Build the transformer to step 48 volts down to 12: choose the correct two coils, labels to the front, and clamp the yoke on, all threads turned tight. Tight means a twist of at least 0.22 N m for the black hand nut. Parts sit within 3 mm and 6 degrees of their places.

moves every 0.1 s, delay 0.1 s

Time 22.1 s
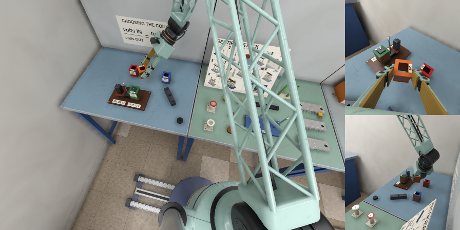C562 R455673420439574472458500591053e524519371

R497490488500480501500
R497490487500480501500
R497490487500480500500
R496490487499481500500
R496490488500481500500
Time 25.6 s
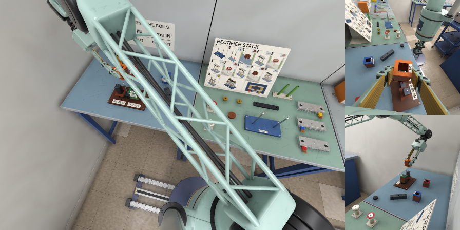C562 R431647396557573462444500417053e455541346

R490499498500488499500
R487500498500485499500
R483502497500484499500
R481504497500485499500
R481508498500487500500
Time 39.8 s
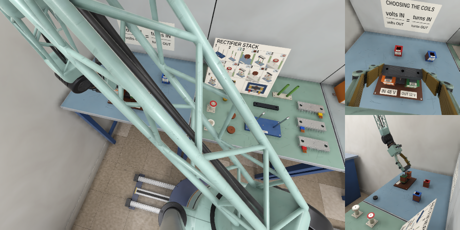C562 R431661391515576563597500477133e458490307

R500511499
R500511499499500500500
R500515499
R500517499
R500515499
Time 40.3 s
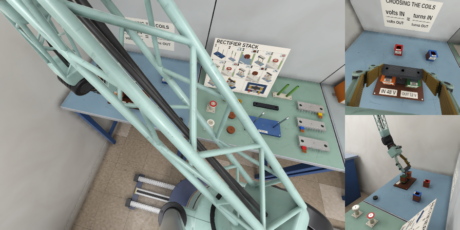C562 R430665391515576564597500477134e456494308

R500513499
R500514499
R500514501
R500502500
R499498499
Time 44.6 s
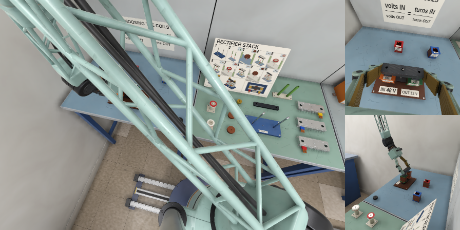C562 R431669391514578561597500477133e456495310

hold
hold
hold
hold
R500501499499500500500
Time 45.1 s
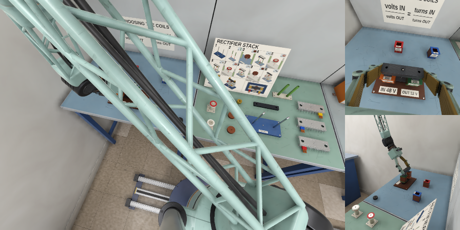C562 R431669391514578561597500477133e456495310

R501504500498500501500
R501505500
R500503499
R500502498
R500502499
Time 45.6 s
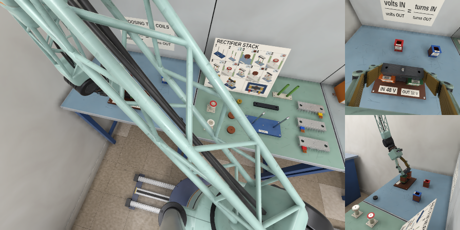C562 R431672391513579560597501477133e455497311

R500502499
R500501499
R500502500
R500503500
hold
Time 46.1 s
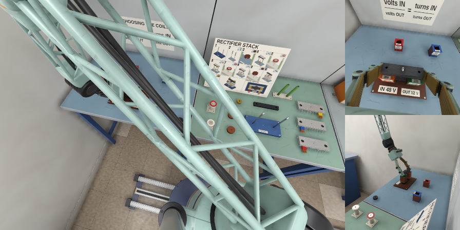C562 R431673391513579560597501477133e455497312

hold
R500500500
R500500500500500500516
hold
hold
hold
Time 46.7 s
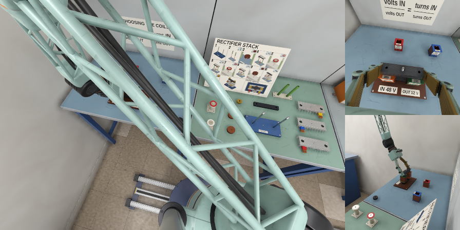C562 R431673391513579560597501477140e455497312

hold
hold
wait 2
R498495490
R498490480500500500460
R503485472499499499460
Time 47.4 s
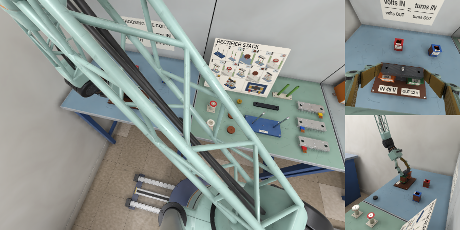C562 R430672389513579560597501477150e455497310

R511484470497499498460
R521484469493499497500
R530486468488499496460
R538492471483499496460
R542499472480500497460
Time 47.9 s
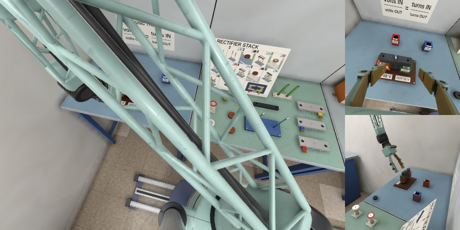C562 R438664374514583554598497480113e461485302

R543506474479500499460
R543513476480501501471
R543517480482501503500
R543519481483501504500
R541519484485501505500
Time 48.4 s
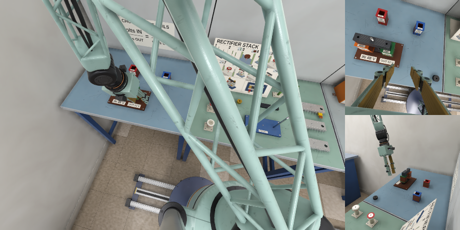C562 R462668360513596524598491484062e481476312

R538519487488502505500
R537517488490502505500
R534515490492502504500
R532513491494502504500
R530512492496502503500
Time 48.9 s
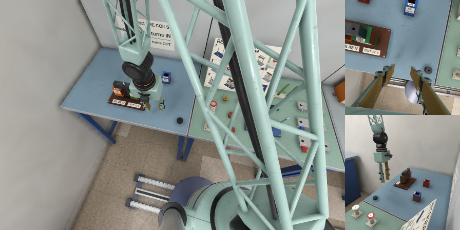C562 R479676354505600508598496483062e492478323

R532512492497502503500
R540514491497502503500
R547515491498503502500
R547515492498504501500
R539514494498504499500
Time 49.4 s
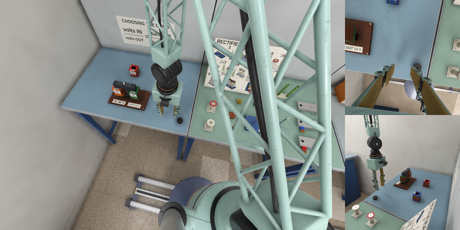C562 R498683350499600502598502479062e506481335

R528512497498503498500
R519510500
R510507501
R504505501
R501504501
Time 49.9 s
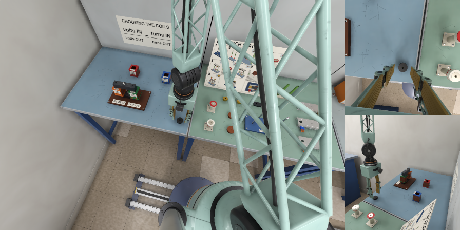C562 R513690347499600500597501474062e515487345

R500502501
hold
hold
R499508500
R498516500
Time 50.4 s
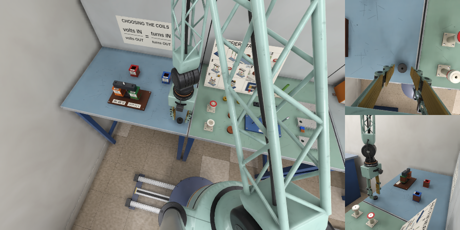C562 R513691348499600500597501474062e514489347

R498516500
R500511499
R500505499
R500504500
hold
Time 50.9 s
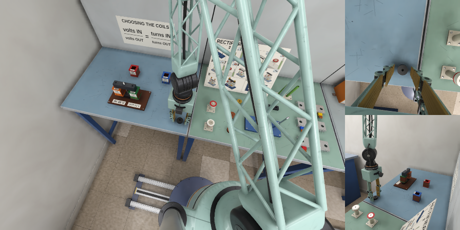C562 R512697348500600500597500474062e512495350

hold
hold
R500500500500500500462
hold
hold
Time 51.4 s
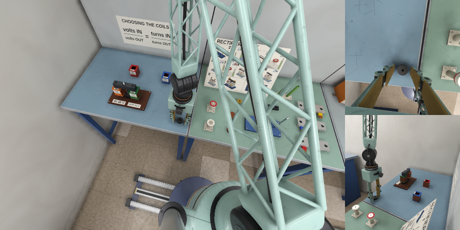C562 R513698348499600500597501474061e512495351

hold
hold
hold
hold
hold
R497491502501500500500
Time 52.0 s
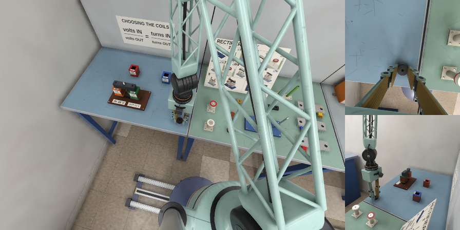C562 R513698348499600500597501474036e512495351

R492481504503499501500
R483474509504496501500
R473473514504493501500
R465471519502489500500
R460469522500487500500
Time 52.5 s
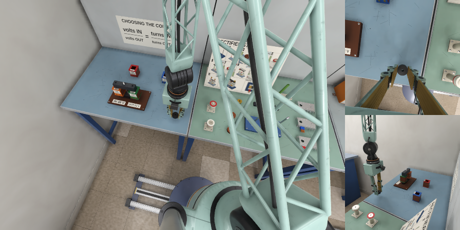C562 R504687352498600505598503482036e510486341

R458469524500486500500
R456470525500486499500
R453472523500486499500
R454474524500486500500
R454477525500486501500
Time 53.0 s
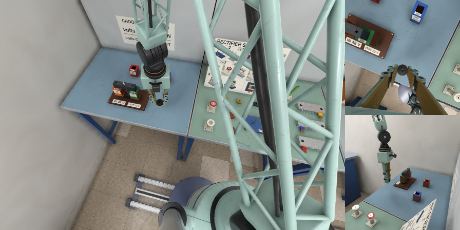C562 R481671364500600504600500507036e503476327

R453478525499487501500
R452480526499487500500
R452482526498487500500
R451485526498488500500
R451488527498489501500
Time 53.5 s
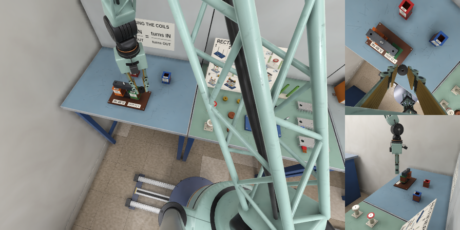C562 R456659378502600500595498531036e494477323

R453490526499490501500
R458492524501492502500
R466496519502495503500
R474500514502497503500
R484503509
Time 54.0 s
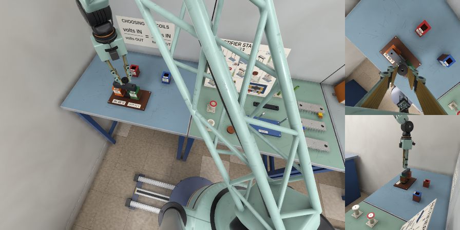C562 R434655389502600498590499545036e484485325

R491503506
R497503503
R499503502
hold
R500501500
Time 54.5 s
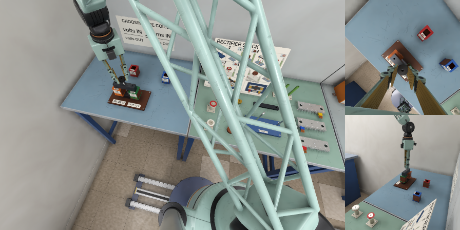C562 R430656391500600499589500545036e482487327

hold
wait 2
R501502499
R501503498501500500500
R500504499
R500504500
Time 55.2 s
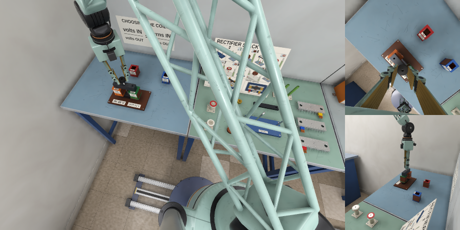C562 R431657391500600500589500545036e481487327

R500505500
R500506500
R500505500
R500505500
R500505500
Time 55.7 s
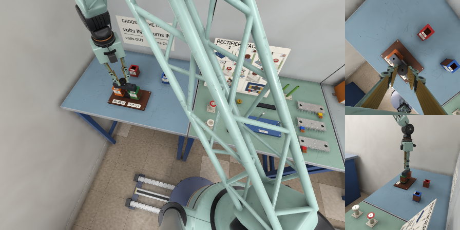C562 R431660391500600500589500545036e481489327

R500504500
R500504500
hold
hold
R500501500500512500500
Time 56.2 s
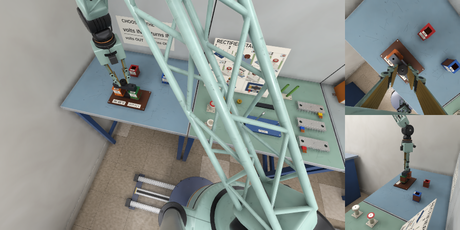C562 R431661391500600500589500545036e480490328

R500501500500524500500
R500501500500534500500
R500501500500539500500
R500501500500541500500
R500501500500541500500
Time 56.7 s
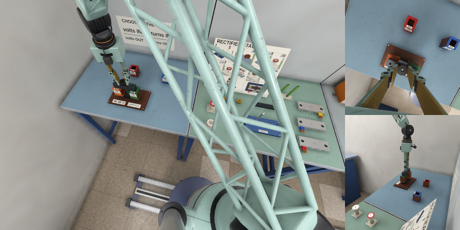C562 R431661391500600500600500494036e480490328

R500501500500541500500
R500501500500542500500
R500501500500542500500
R500501500500541501500
R500501500500541501500
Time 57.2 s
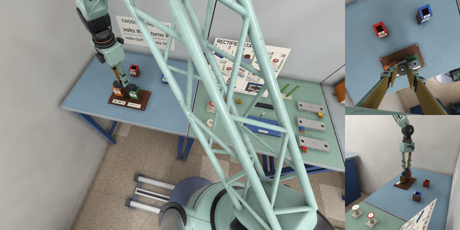C562 R431661391500600500562500422036e480490328

R500501500500541500500
R500501500500541500500
R500501500500541500500
R500501500500542501500
R500501500500542500500
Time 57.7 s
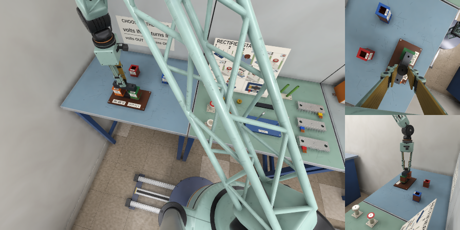C562 R430662391500600500499500400036e480490328

R500501500500541500500
R500501499500541500500
R500501499500541501500
R500501499500542500500
R500501499500541500500
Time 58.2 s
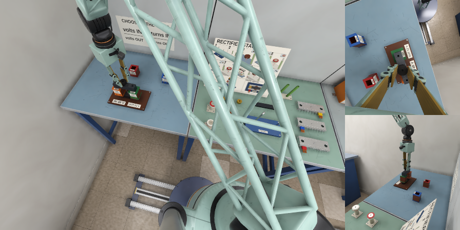C562 R431662391500600500430500429036e480490328

R500501499500541500500
R500501499500541500500
R500501499499541500500
R500501499499541501500
R500501499500541500500
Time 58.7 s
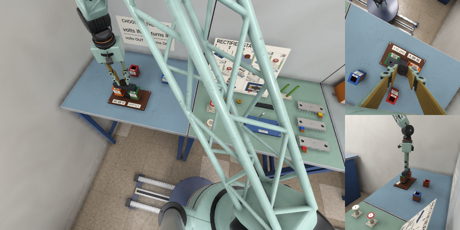C562 R431662391500600500400500497036e480490328

R500501499500542500500
R500501499500542501500
R500501499499541501500
R500501499500541501500
R500501499500541501500
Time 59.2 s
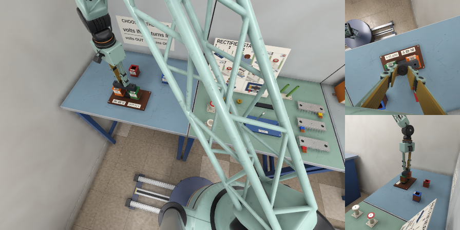C562 R431662391500600500426500567036e480490328

R499501499500541501500
R499501499500541501500
R499501499500541501500
R499501499500541501500
R499501499500541500500
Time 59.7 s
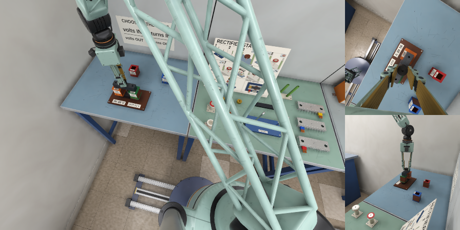C562 R431662391500600500493500600036e480490328

R499501500500541500500
R499501500500541501500
R499502500500541501500
R499501500500531500500
R499501500500515500500
